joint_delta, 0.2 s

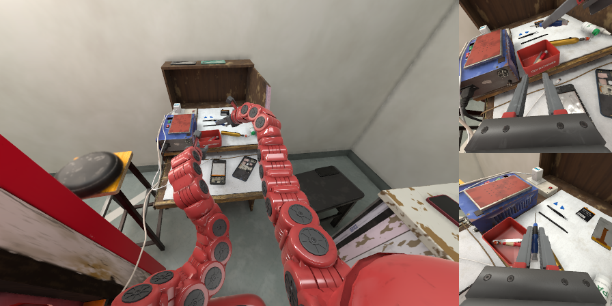R joints 4 27 -1 9 37 -25 140, 880 -35 161, 64 55 -53, 66 -75 2, 12. L joints -2 12 -29 31 -44 -29 141, 728 55 123, 87 -15 -47, -23 -97 -12, 30. Torso joints 468. Camera 167 -10 589, 73 -8 -68, -11 -99 0

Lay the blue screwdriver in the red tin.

R506520484476524486440497
